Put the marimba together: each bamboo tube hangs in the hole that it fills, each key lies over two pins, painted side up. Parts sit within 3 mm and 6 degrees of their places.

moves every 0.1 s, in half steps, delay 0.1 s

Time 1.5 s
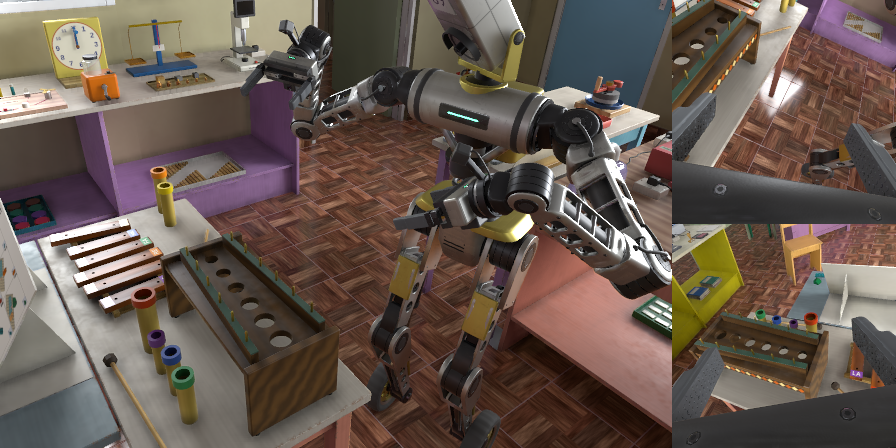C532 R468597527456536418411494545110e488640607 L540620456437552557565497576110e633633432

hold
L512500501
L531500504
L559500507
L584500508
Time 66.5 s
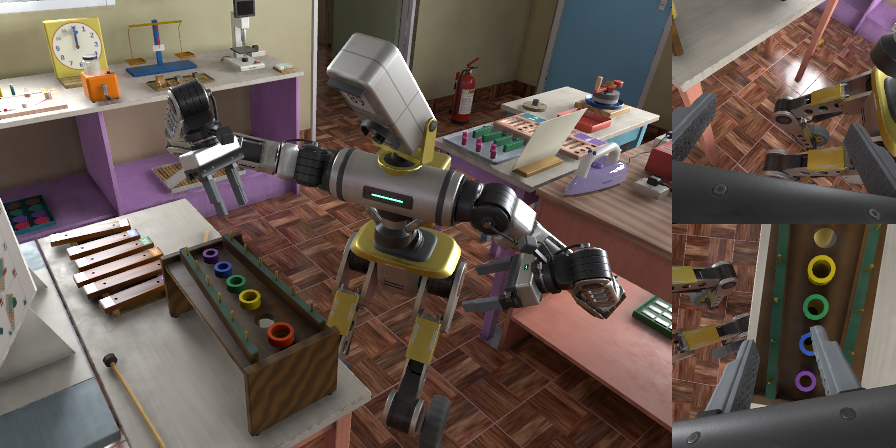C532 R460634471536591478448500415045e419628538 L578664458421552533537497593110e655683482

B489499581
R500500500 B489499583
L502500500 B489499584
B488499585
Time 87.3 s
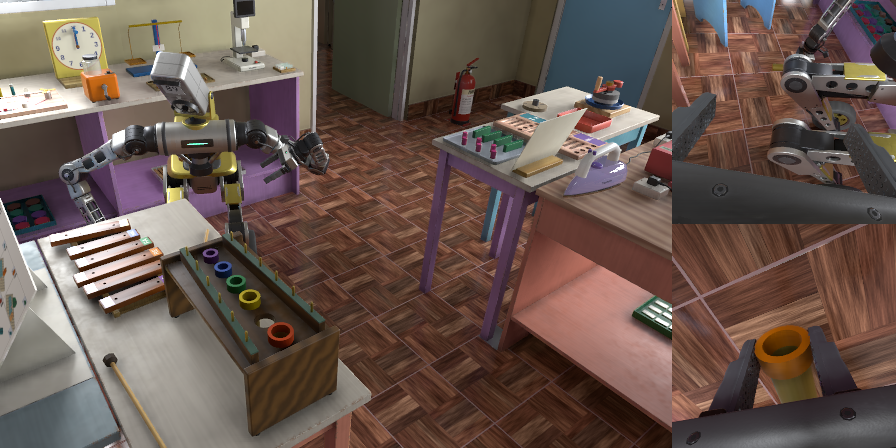C532 R287859693506599490593498538041e256739719 L444728697416552484479497598110e495747760

R502428464512538497500
R503428457510536497500
R503430457510536497500
R503430455510536499500
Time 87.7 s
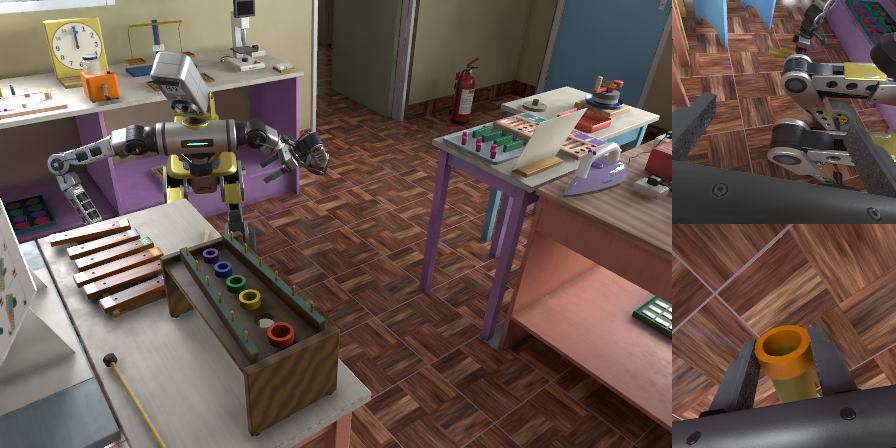C532 R288843685505600496599495511041e252727711 L444728697416552484479497598110e495747760

R501430456510536499500
R500430454510536499500
R503432455512536497500
R503432455512536497500
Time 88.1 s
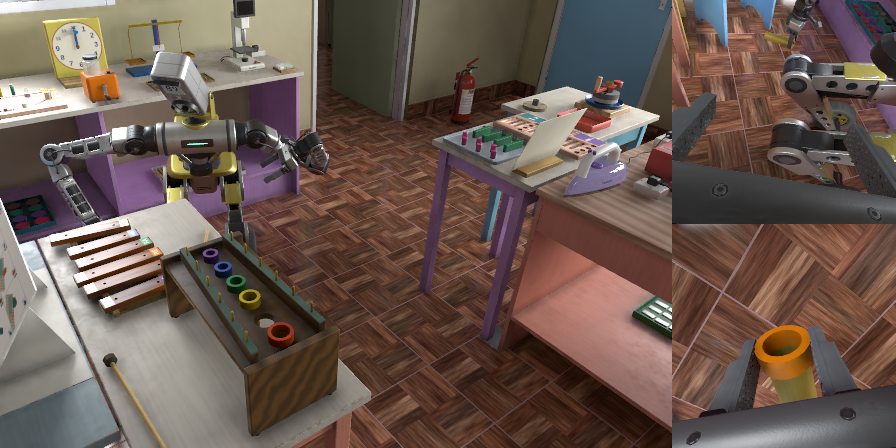C532 R288828675506600502599494484041e251716705 L444728697416552484479497598110e495747760

R503430455510536499500
R502430453510536499500
R504430453510536499500
R502432453510538499500
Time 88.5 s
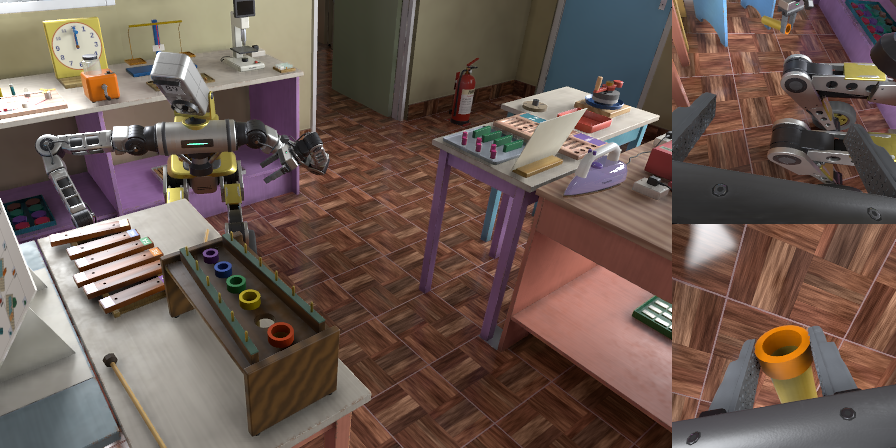C532 R289813666509599508590495458041e252708703 L444728697416552484479497598110e495747760

R503430455510536497500
R503430455510536497500
R503434457510534499500
R504448465508528499500
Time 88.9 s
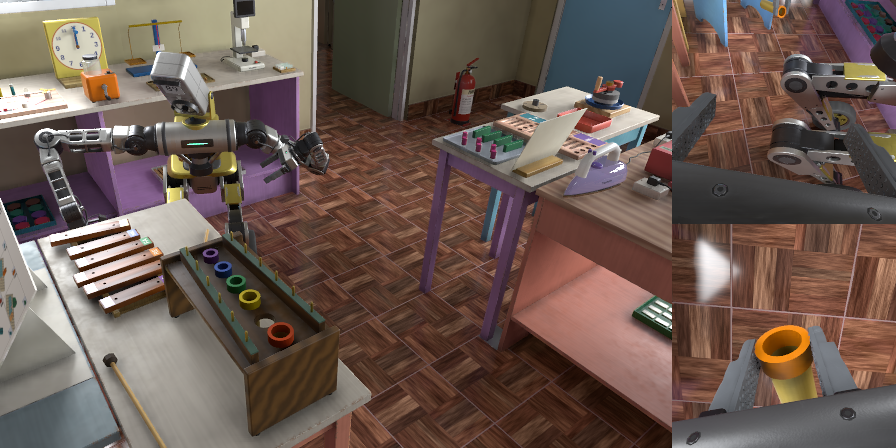C532 R289798656513598512576498435041e252706702 L444728697416552484479497598110e495747760

R501464474506520499500
R500482486
hold
R500500500500500500500
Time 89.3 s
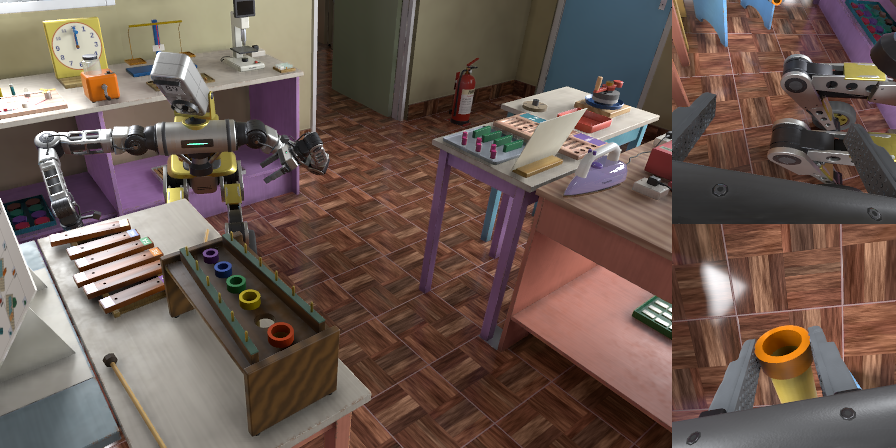C532 R290791651515598514567500426041e252708702 L444728697416552484479497598110e495747760

hold
hold
R500494500 L500494500
R500486500e500482500 L500484500e500486500
R500474500e500472500 L500476500e498474500
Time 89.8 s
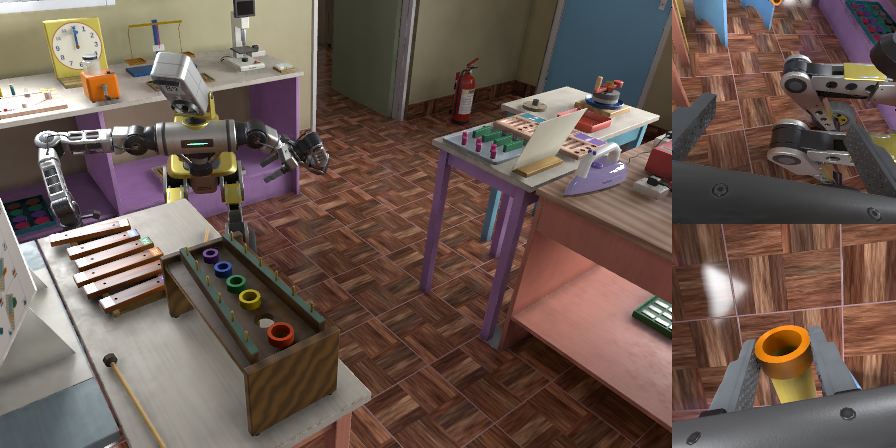C532 R290790651516598515567500426041e252706702 L444726697416552484479497598110e495745760

R498468500e500466500 L500468500e498466502
R500460500e500460500 L500462500e500460500
R500452500e500450500 L500452500e502454498
R500444500e500442500 L500444500e505450495
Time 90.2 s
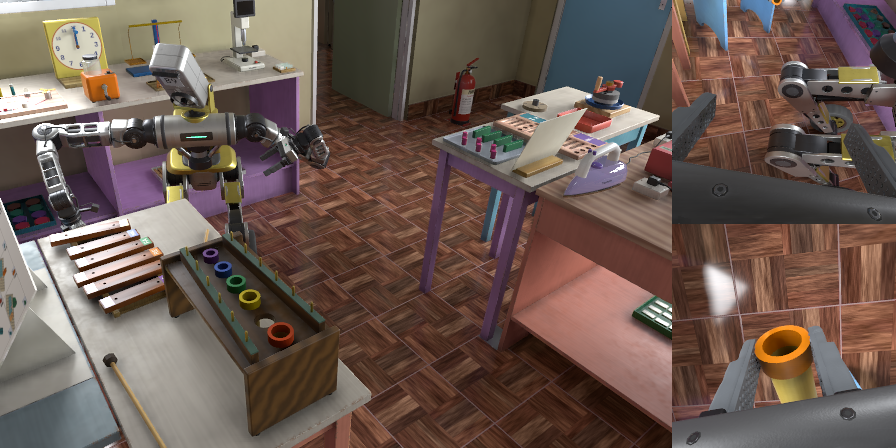C532 R290781651516598515567500426041e252697702 L444718697416552484479497598110e495737760

R500452500e500450500 L500450500e504452498
R500458500e500458500 L500458500e500458500
R500460500e500460500 L500462500e498460502
R500458500e500458500 L500460500e500460500
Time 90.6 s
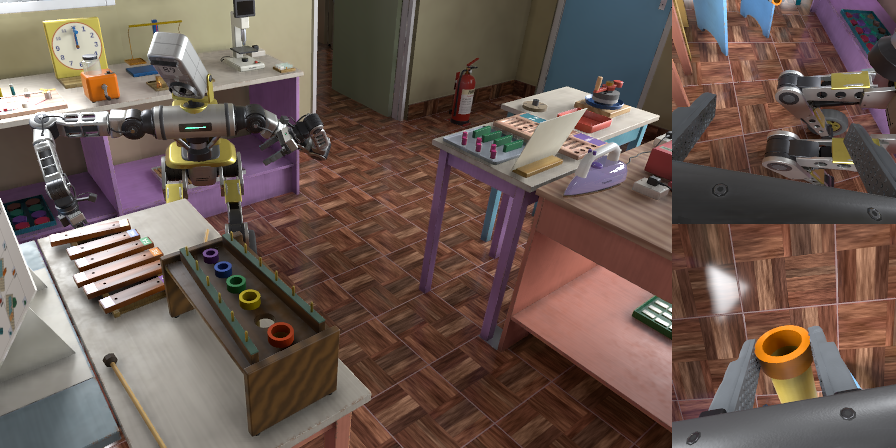C532 R290771651516598515567500426041e252687702 L444708697416552484479497598110e496727760

R500460500e500460500 L500460500e500460500
R500458500e500458500 L500458500e500458500
R500460500e500460500 L500460500e498458500
R500458500e500458500 L500458500e500458500
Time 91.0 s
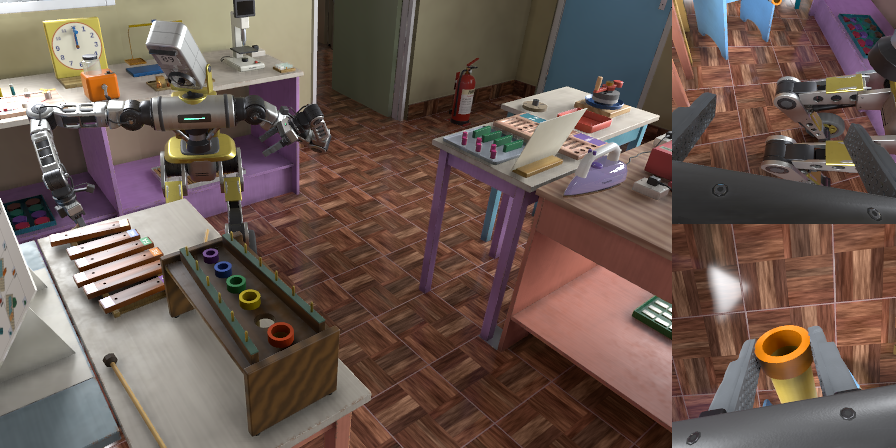C532 R290762651515598515567500426041e252678702 L444699697416552484479497598110e496718760

R500460500e500458500 L500460500e500460500
R500460500e500460500 L500460500e500460500
R500458500e500458500 L500458500e500458500
R500458500e500458500 L500460500e498460500
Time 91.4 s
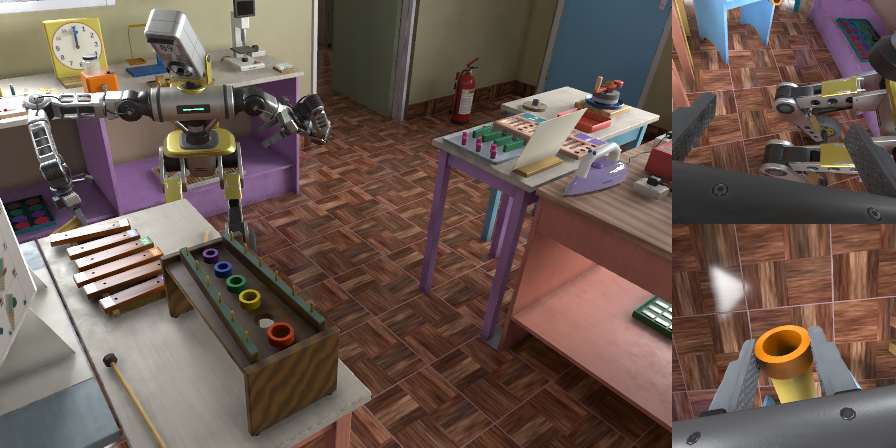C532 R290753651516598515567500426041e252670702 L444690697416552484479497598110e496710760

R500458500e500458500 L500458500e500458500
R500458500e500458500 L500458500e500458500
R500456500e500456500 L500456500e500456500
R500458500e500458500 L500458500e498458500
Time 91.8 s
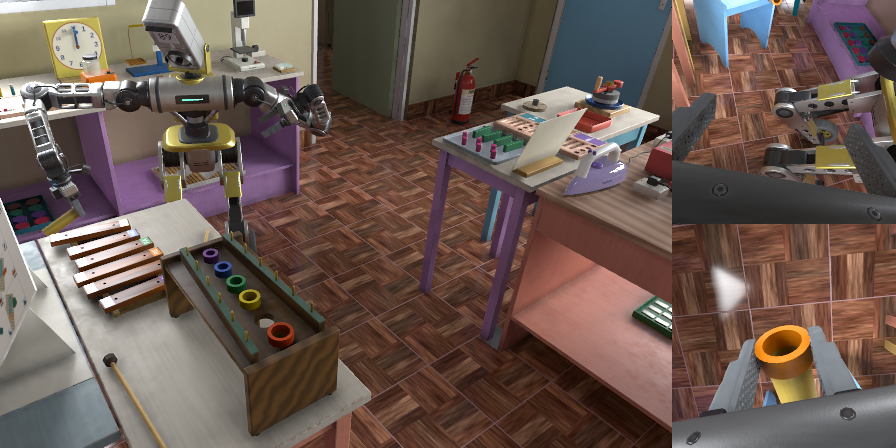C532 R290744651516598515567500426041e252660702 L444681697416552484479497598110e496700760

R500458500e500458500 L500458500e500458500
R500460500e500460500 L500460500e500460500
R500458500e500460500 L500460500e500460500
R500458500e500458500 L500460500e500460500
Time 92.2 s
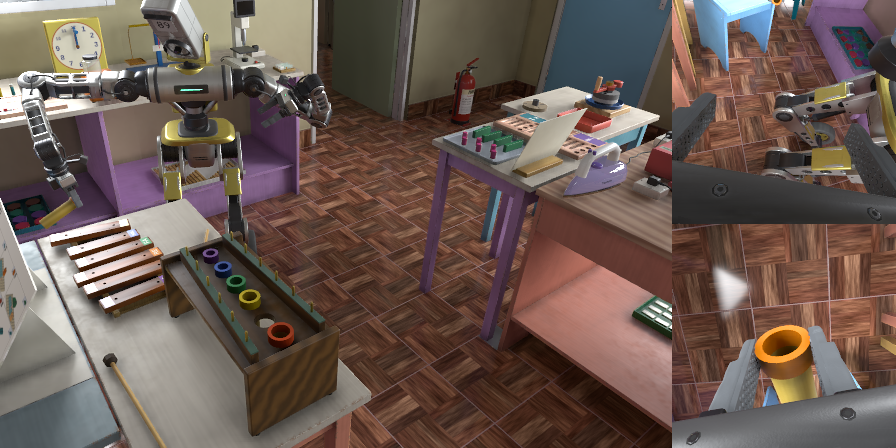C532 R290735651515598515567500426041e252652702 L444672697416552484479497598110e496692760

R500460500e500460500 L500460500e500460500
R500462500e500462500 L500460500e500460500
R500466500e500466500 L500464500e498462502
R500472500e500474500 L500472500e495468505
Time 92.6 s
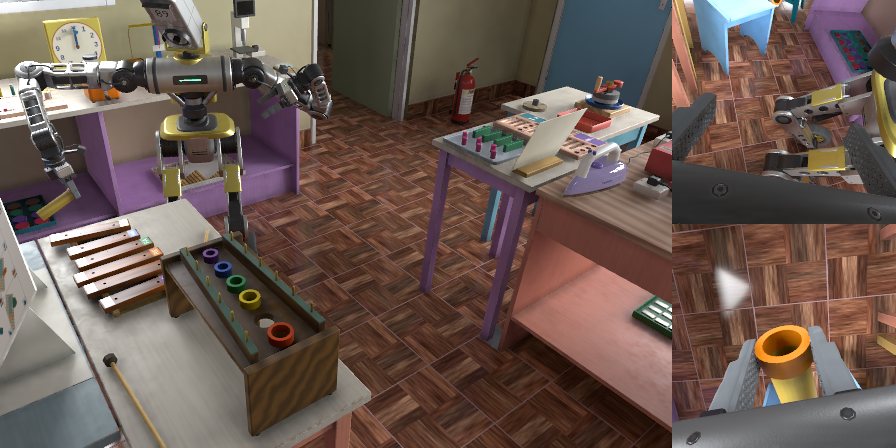C532 R290727651516598515567500426041e252643702 L444664697416552484479497598110e496683760

R500480500e500482502 L500482500e494480503
L500492500e498490500
hold
hold
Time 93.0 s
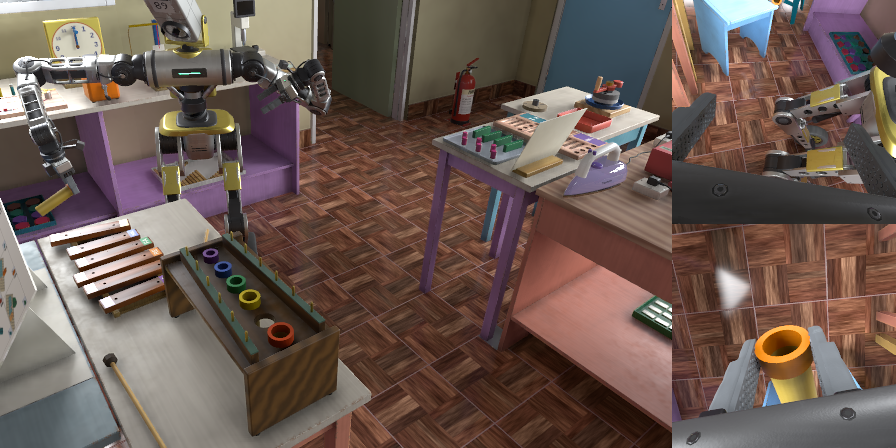C532 R290725651516598515567500426041e252642702 L444662697416552484479497598110e495681760

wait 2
L500498500
R502498498500502500500
R503496496500504500500
R505496491502508498500
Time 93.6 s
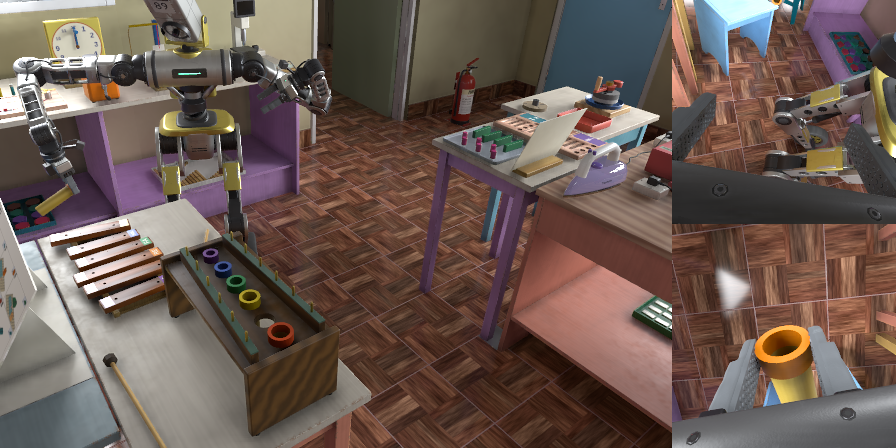C532 R290725651516598514566500425041e252642702 L444661697416552484479497598110e495680760

R509494489503510496500
R512494486503512496500
R516492484503514496500e503532496
R517490478503518496500e505534493
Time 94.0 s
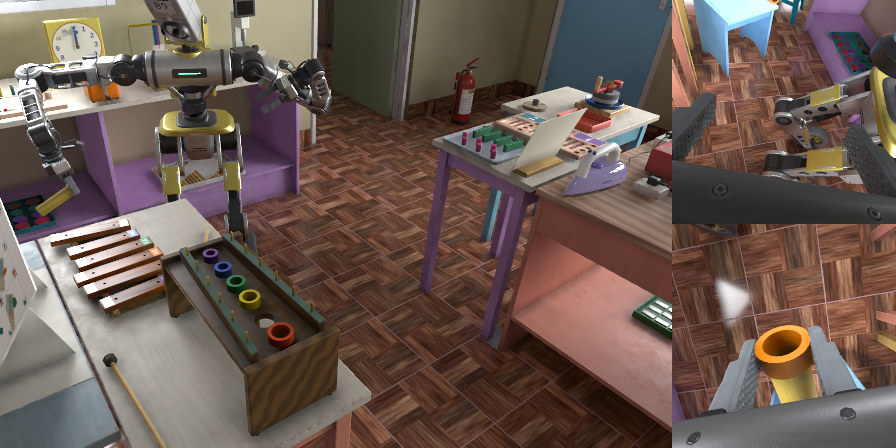C532 R292723648520597515559500420041e252649702 L444661697416552484479497598110e495680760

R521488473503522494500e507536491
R525486473505524491500e509536489
R530482468505526489500e510530485
R536478463505530489500e512526480
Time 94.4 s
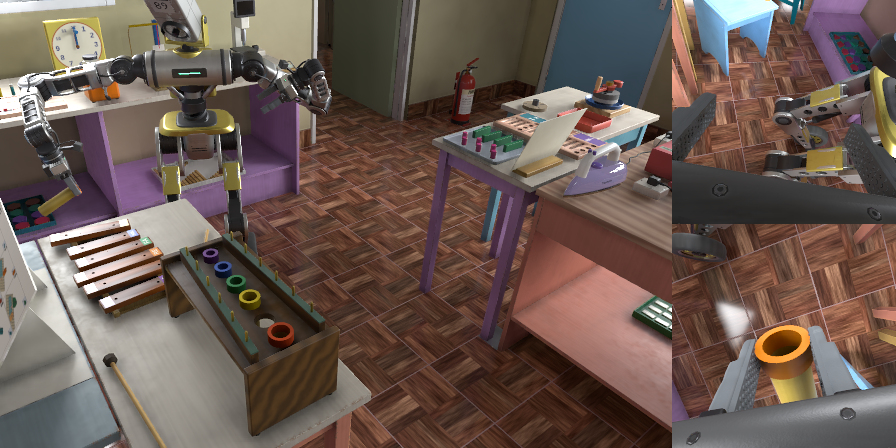C532 R298720642529595514545500410041e254656700 L444661697416552484479497598110e495680760

R541472459506534485500e511520478
R548464452506538481500e513514474
R557454443503544479500e513508472
R570440433503552475500e512500470
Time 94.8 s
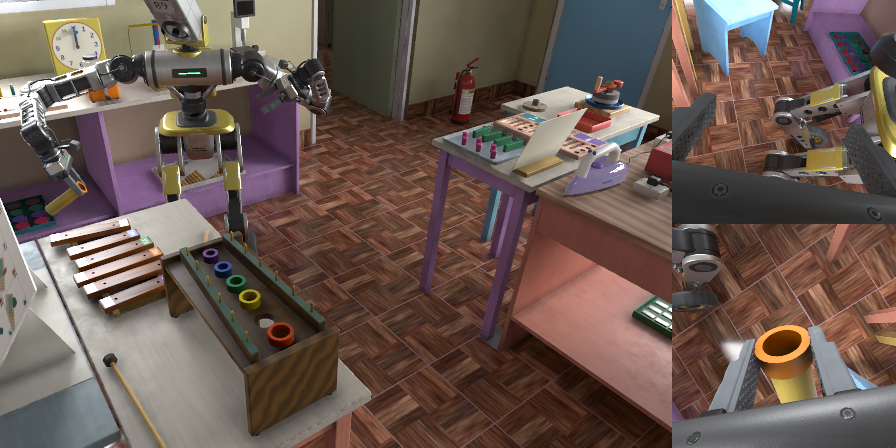C532 R308713632543590508518500402041e257660694 L444661697416552484479497598110e495680760

R581424425500558470500e509492475
R587408423498560466500e509486475
R590398428494558467500e506486481
R587394437490552467500e506482481
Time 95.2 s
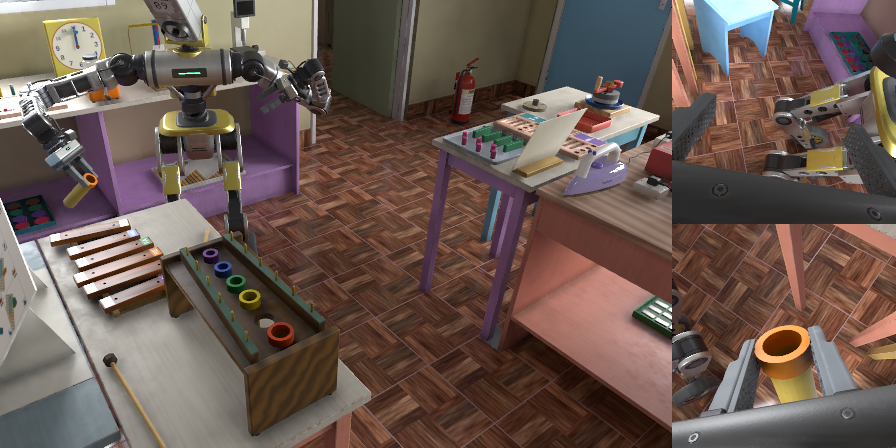C532 R326694616561577484475500403041e259658689 L444661697416552484479497598110e495680760

R580394448488546469500e504480483
R573394459487542473500e506484483
R567398468487536475500e509484479
R564400476485530478500e511482476
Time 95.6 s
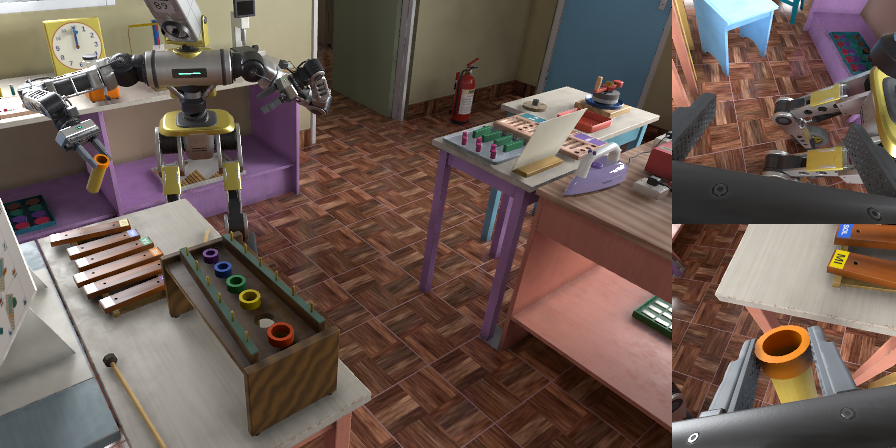C532 R342672607567562458447500415041e261654684 L444661697416552484479497598110e495680760

R560402482485528480500e513480474
R557402489486524482500e515478472
R556402495486520482500e520474467
R555402501486518484500e520470467
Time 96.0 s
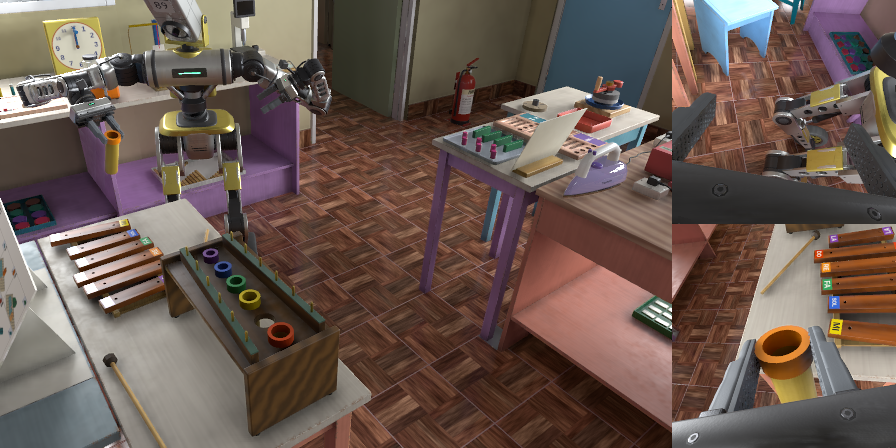C532 R354651604565547440433499426041e264649678 L444661697416552484479497598110e495680760

R553402507486516484500e522468467
R548408514486514486500e526462467
R544414517488510487500e525460473
R541420519489508489500e521458477
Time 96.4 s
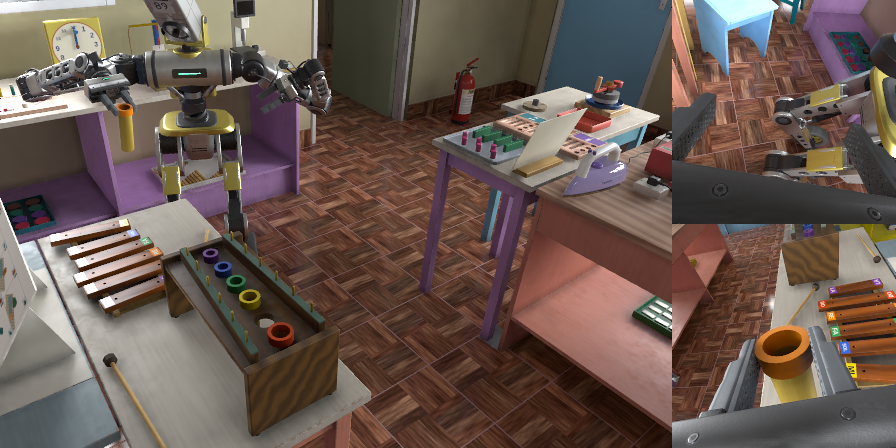C532 R365631607563534430426500433041e270641671 L444661697416552484479497598110e495680760

R539428521489506489500e522456481
R535436524491504491500e518460486
R529442523493502493500e517460490
R525448523493502493500e515466492
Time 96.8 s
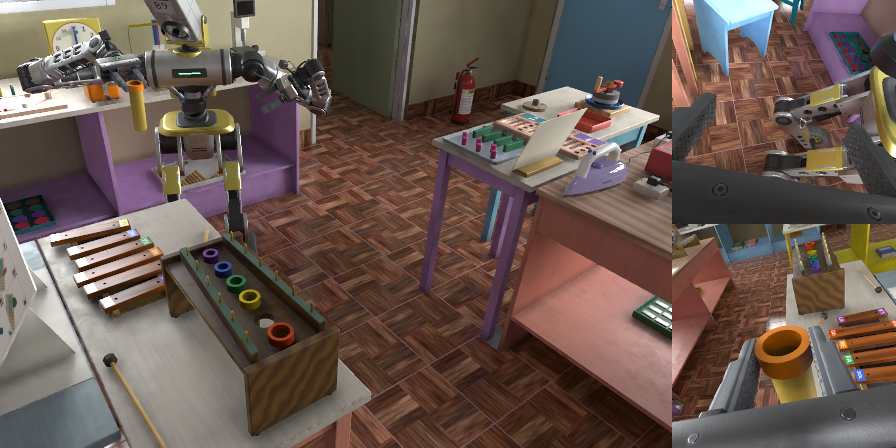C532 R373617611562525426423500436041e274632668 L444661697416552484479497598110e495680760

R523454521493500495500e515468494
R521462520493500495500e512472497
R516470516e508474499
R512476513496500497500e506480501
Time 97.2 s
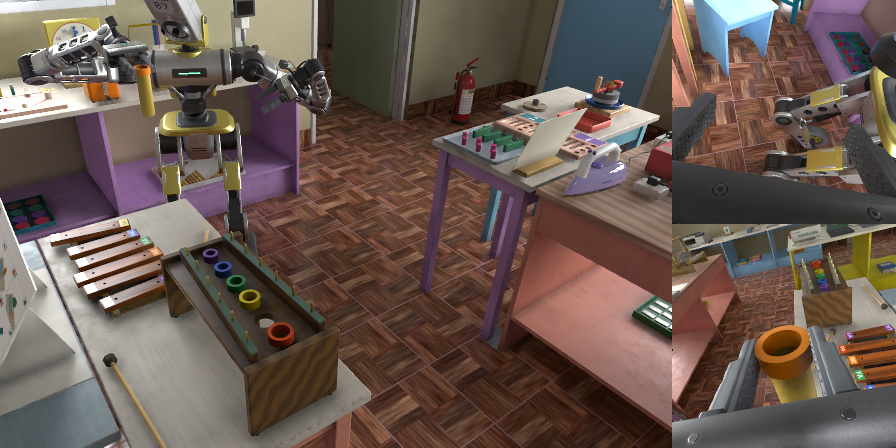C532 R377609616563519424423500436041e276626667 L444661697416552484479497598110e495680760

R509484509
R505490507
R502496504
R500498500
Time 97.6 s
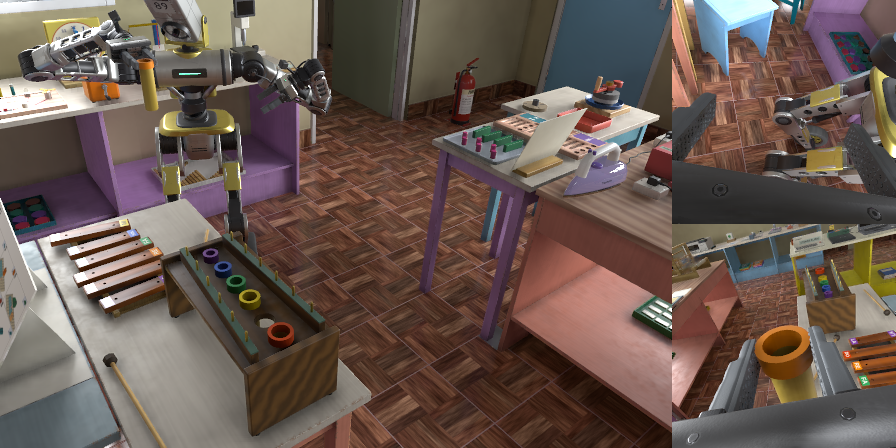C532 R378606617563517424423500436041e277624667 L444661697416552484479497598110e495680760

hold
hold
hold
B500500504
B500500514
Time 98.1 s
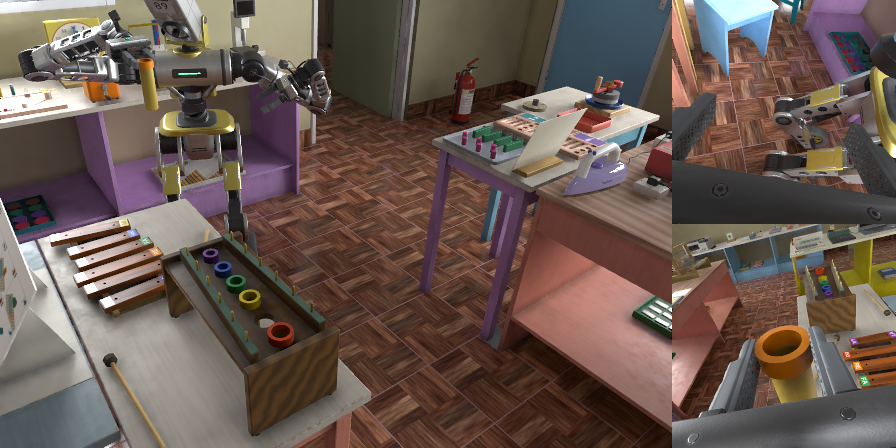C532 R379606617563517425423500436041e278624666 L444661698416552484479497598110e495680761

B500500527
R502500502 L502500502 B500500539
B500500550
R502500502 B500500560
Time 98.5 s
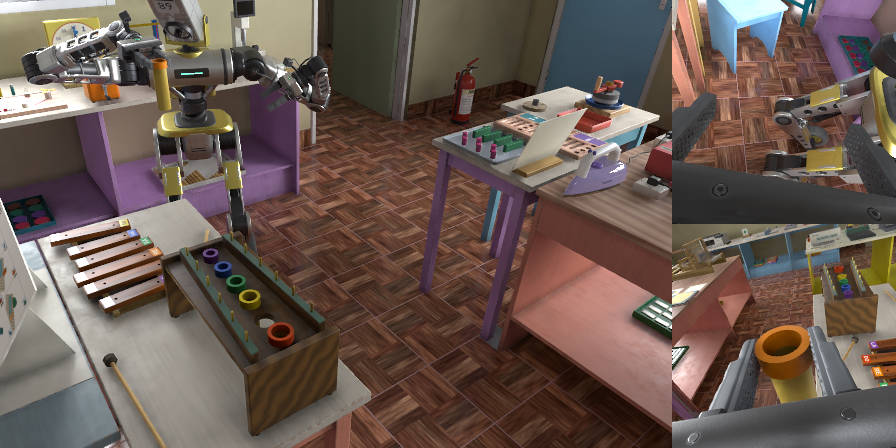C532 R392606618571518432431500428041e287624656 L449661705419552475469497595110e492681773

R502500500 B500500568
R502500500 B500500573
B500500576
B500500578
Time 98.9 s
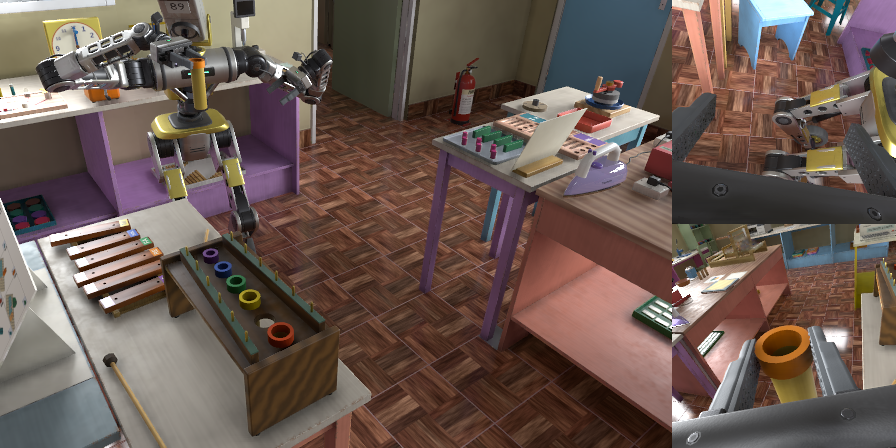C532 R419606625584518448448500415041e308624639 L456661722426552458449497586110e484681797

B500500577
B500500574
B500500568
B500500560
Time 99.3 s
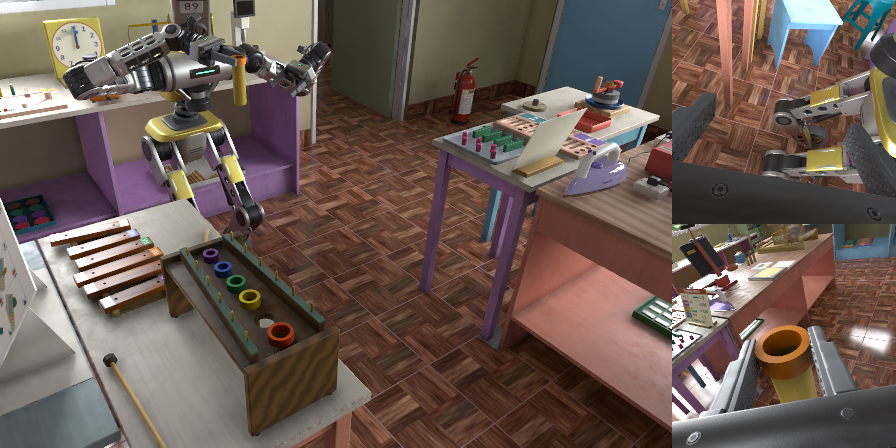C532 R445606637593518468467500405041e333624627 L459661740437552443431497573110e470681820

B500500551
B500500541
B500500529
R498500498 B500500516
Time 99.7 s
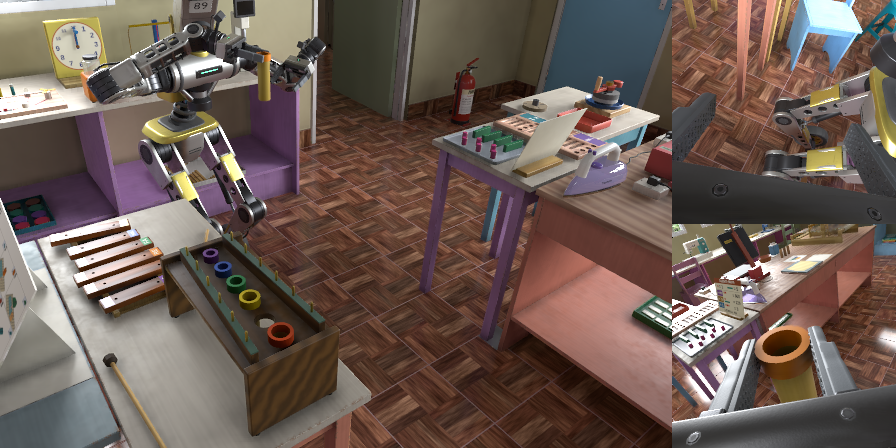C532 R458606647596518480480500402041e348624623 L459661751445552435423497563110e460681831

L500500498 B501500505
R498500498 B504500499
B508500498
B513500497
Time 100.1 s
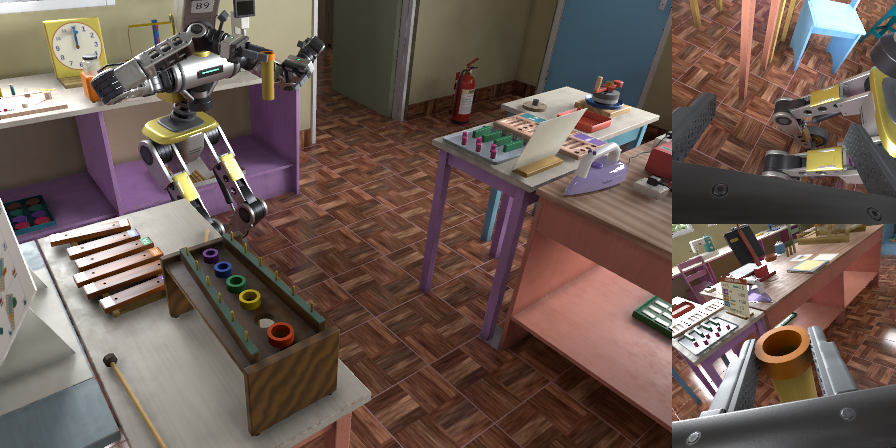C532 R460606646597517481480500402041e350624622 L460661750445552435422497563110e461680831

B518500497
B523500496
B528500495
B532500494
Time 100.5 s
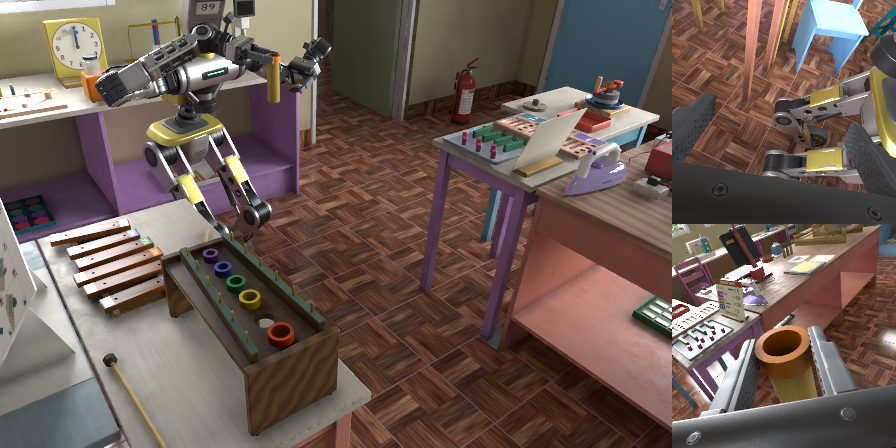C532 R466606639596517479479500402041e356624616 L468661743444552435423497564110e469680824

B536500493
B540499492
B544499491
B548500490
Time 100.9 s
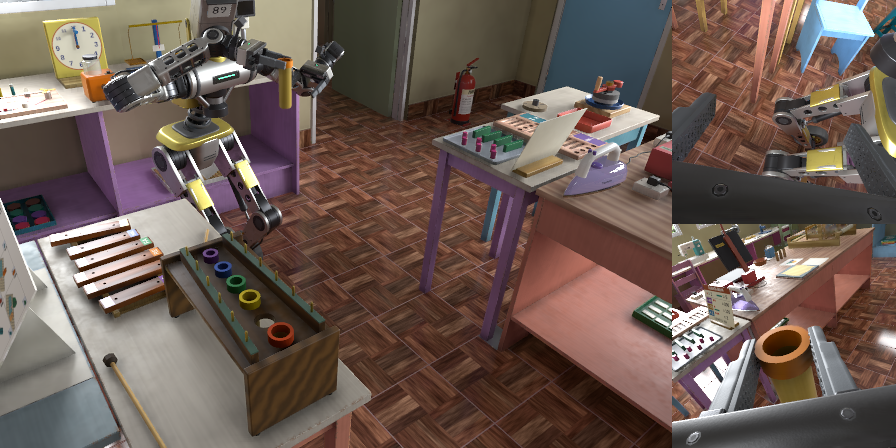C532 R476606626596518477477500403041e365624606 L480661730443552437425497566110e483680811

B551500490
B555500489
B558499489
B561499488
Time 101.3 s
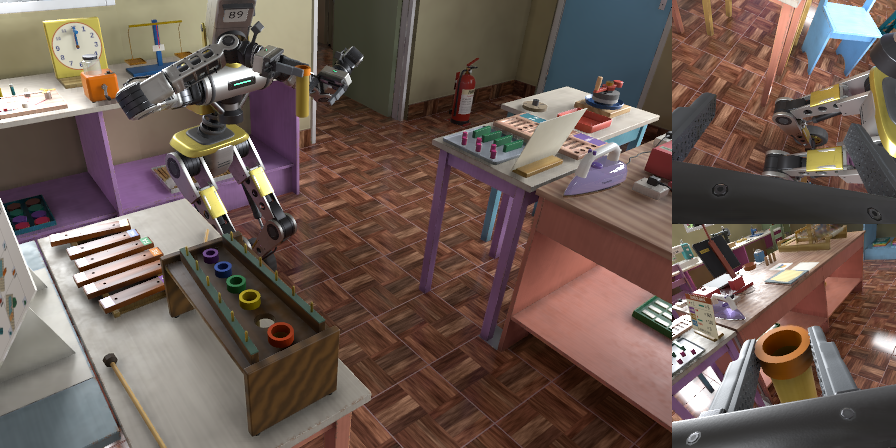C532 R490606608595518474474500404041e379624591 L498661712441552439427497568110e503680793

B564499488
B567499487
B569499486
B571499486
